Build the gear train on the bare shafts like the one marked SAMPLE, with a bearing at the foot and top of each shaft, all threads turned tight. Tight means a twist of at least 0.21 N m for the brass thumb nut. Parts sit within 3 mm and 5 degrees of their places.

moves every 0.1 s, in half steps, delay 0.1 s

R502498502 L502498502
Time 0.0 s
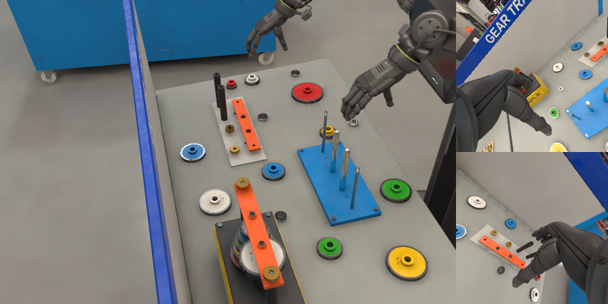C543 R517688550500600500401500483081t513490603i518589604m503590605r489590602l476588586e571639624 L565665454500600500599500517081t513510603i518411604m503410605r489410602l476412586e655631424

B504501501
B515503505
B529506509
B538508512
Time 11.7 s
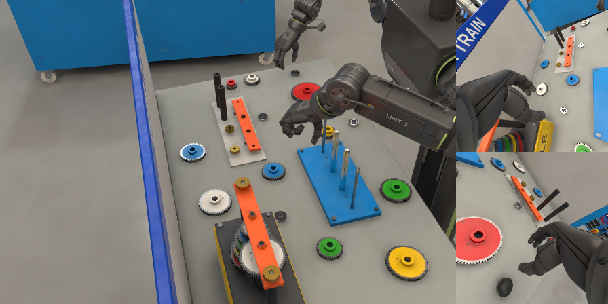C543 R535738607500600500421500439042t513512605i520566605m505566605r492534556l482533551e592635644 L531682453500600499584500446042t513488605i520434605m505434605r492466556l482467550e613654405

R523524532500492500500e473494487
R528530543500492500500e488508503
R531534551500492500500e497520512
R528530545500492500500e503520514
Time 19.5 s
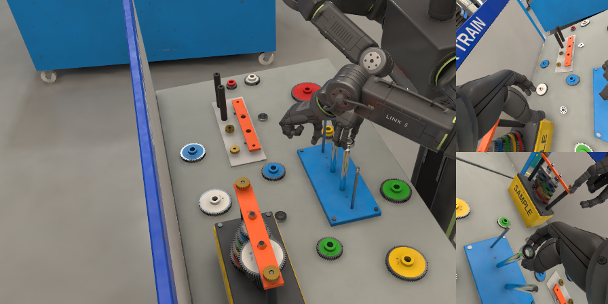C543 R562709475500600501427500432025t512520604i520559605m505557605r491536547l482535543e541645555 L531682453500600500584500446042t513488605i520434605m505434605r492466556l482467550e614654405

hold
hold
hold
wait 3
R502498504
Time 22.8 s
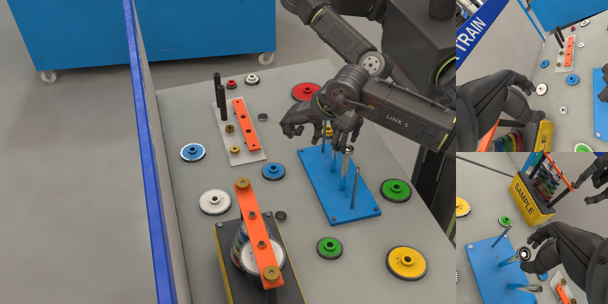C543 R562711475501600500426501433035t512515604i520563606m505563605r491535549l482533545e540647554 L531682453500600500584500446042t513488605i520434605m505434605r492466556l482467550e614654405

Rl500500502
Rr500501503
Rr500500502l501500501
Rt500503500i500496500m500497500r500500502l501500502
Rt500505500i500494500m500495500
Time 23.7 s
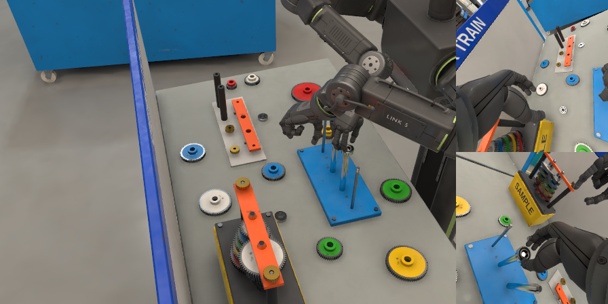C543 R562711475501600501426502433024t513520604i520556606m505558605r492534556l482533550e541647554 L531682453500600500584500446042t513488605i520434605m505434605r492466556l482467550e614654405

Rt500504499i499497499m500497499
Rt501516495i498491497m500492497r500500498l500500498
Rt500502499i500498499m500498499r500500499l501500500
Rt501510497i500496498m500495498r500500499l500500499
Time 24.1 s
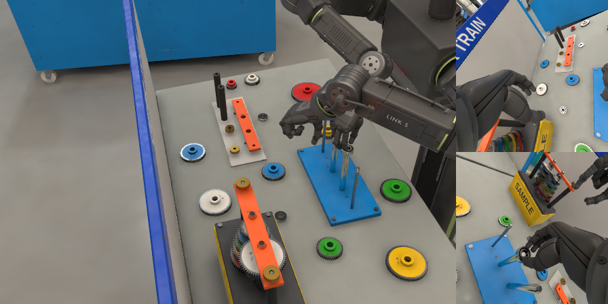C543 R562711475501600501426502433011t513528603i519551605m505552604r492534555l482533550e541647554 L531682453500600500584500446042t513488605i520434605m505434605r492466556l482467550e614654405

Rt499493503i501505502m500504502r500500501l500500501
hold
R502500504
hold
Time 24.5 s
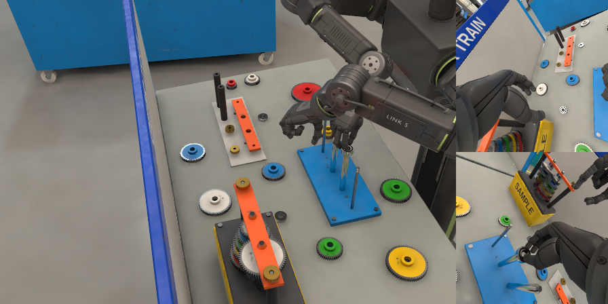C543 R562711475501600501426502433012t512528604i520552605m505552605r492534555l482533550e541647554 L531682453500600500584500446042t513488605i520434605m505434605r492466556l482467550e614654405

R502502504
R502502502
R502504502
R502510502
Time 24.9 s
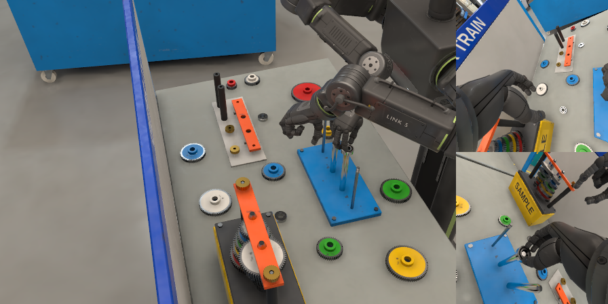C543 R562712475501600501426502433016t512525605i520553606m505554605r492534555l482533550e541647554 L531682453500600500584500446042t513488605i520434605m505434605r492466556l482467550e614654405

R502516502
R502524502i500501500
R502532504e490532495
R502540504t501500500m501501500e486546495
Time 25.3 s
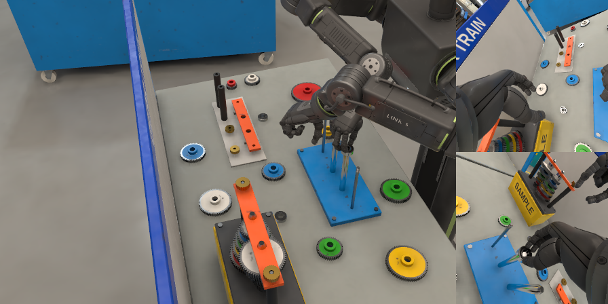C543 R562712475500600500426501433016t512525605i520553605m505553605r492534555l482533550e540648554 L531682453500600500584500446042t513488605i520434605m505434605r492466556l482467550e614654405

R502548504t501499500i500501500e484552494
R502554502
R502558502
R502562504m500501501e489554491
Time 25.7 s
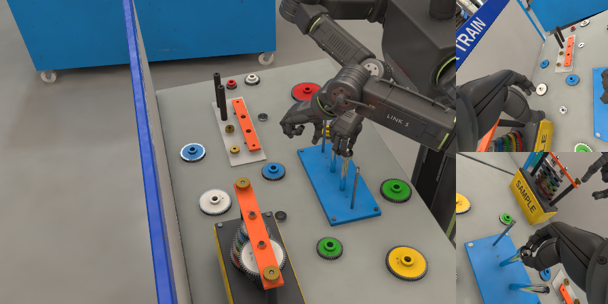C543 R562717475501600501426501433016t512525604i520554605m506553604r492534555l482533550e539653553 L531682453500600500584500446042t513488605i520434605m505434605r492466556l482467550e614654405

R502562504t502505499i500499500m500499500e487570493
R502560504t502513496i499495498m499495498r500500498l500500498e486572497
R502556504t503521492i499490497m499491496l501500498e490560497
R502544504t504524491i498489497m499491497r500500497e494542497
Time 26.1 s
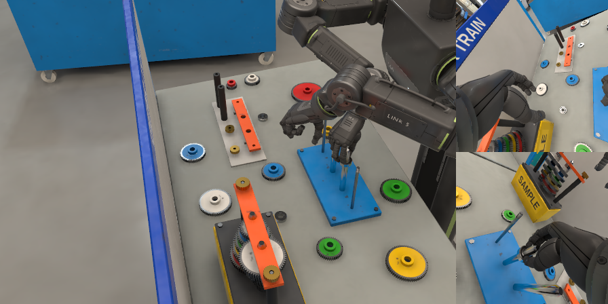C543 R562724475501600501426501433012t511527603i520553604m505550603r492534554l482533549e537661552 L531682453500600500584500446042t513488605i520434605m505434605r492466556l482467550e614654405

R500534502t505525490i498490498l501500498e496530498
Rt505523491i498492498r500500498e498522496
Rt504519493i499494499m501497499r500500498l500500498
Rt504514496i500497500m501499500r500500498l500500498
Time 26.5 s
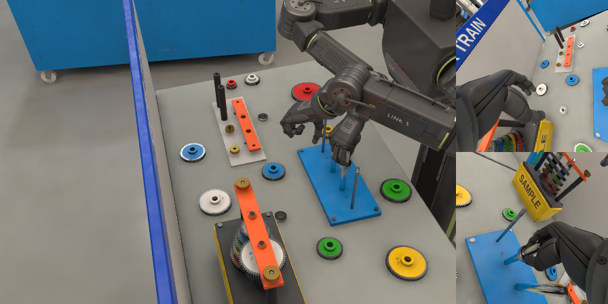C543 R562725475501600500426501433009t510528603i519550603m504548603r492534552l483533547e536665552 L531682453500600499584500446042t513488605i520434605m505434605r492466556l482467550e613654405

Rt503509498i500499501m501501501r500500498
R502518502t503507498i500501501m500503501
R502504502t502498500i500507502m500509502r500500501l500500501
R502490504t502488501i501515502m500516502r500500503l500500504
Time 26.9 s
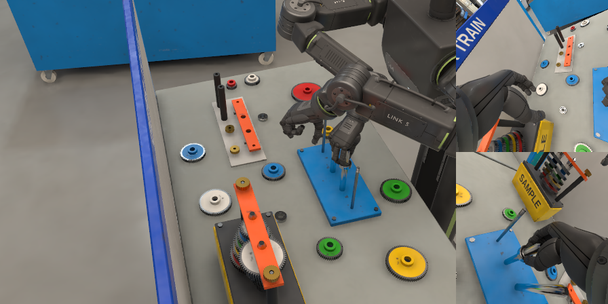C543 R562725475501600501426501433010t511527603i519550603m505550603r492534550l482533545e536666552 L531682453500600500584500446042t513488605i520434605m505434605r492466556l482467550e613654405

R502478504t502484501i501517502m501517502r500500503
R500456504t501485501i500516501m501515501e506462505
R502430504t500493500i500506500m500506500r500500502e511432509
R484424519i500501500m500501500l500500501e511414529
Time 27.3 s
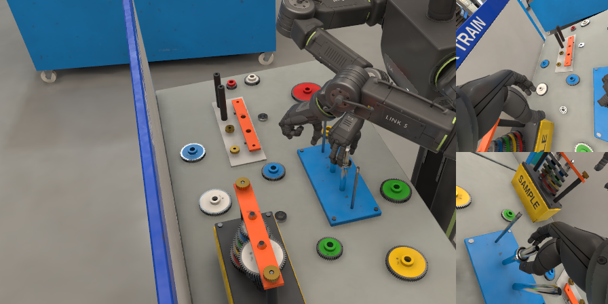C543 R562721475501600501426502433044t513512605i520568605m506568605r492533553l482533549e536663553 L531682453500600500584500446042t513488605i520434605m505434605r492466556l482467550e614654405

R454436542500504500500r500500502e508406561
R425458565498506500500e501418593
R407478583498508500500e493450608
R402492595500510500500
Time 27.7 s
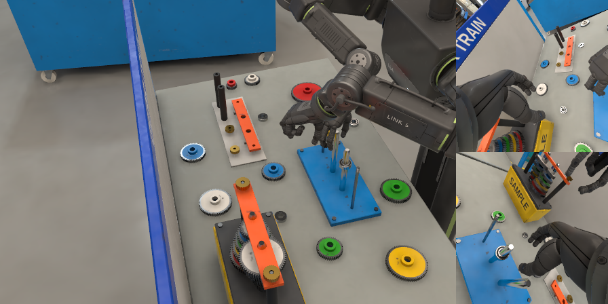C543 R554712482501600501425501434044t512511604i520568605m505568605r492533555l482533550e538649561 L531682453500600500584500446042t513488605i520434605m505434605r492466556l482467550e614654405

R406504601500510500500
R411512606500510500500
R417518610500508500500
R424522615502508502500
